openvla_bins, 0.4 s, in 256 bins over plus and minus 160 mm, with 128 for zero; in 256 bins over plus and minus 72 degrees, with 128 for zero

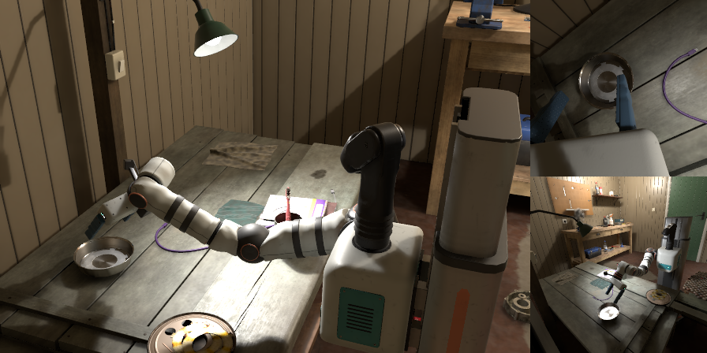R -355 101 1431, -53 50 69, 60 -35 72, 96. Camera 851, 0 -90 -45

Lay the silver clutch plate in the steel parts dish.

131 121 123 128 128 128 254
